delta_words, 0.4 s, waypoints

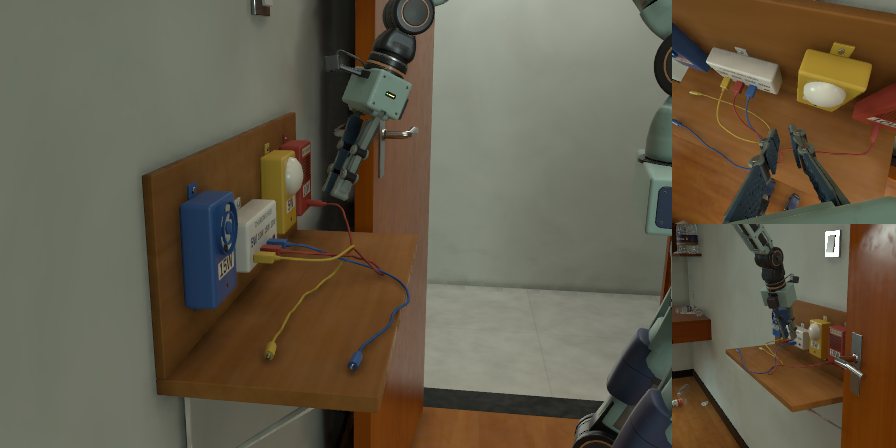R 4 222 1116, -38 91 -16, -41 -2 91, 20. Camera 368, 0 25 97, 100 0 0

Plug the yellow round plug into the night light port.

R left 22 down 6 near 127 ccw 25 open 3
